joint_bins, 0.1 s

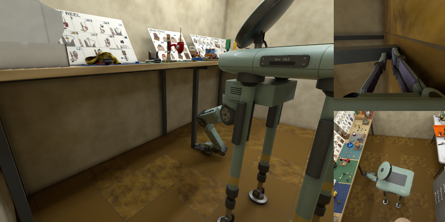R joints 19 72 147 77 159 97 -63, 730 -271 37, 96 17 -21, -20 -4 -98, 12. Torso joints 116. Base. Camera -223 732 802, 78 -55 -30, -58 -81 -2

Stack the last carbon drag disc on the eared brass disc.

125 131 126 133 126 123 129 26 128 128 128 128
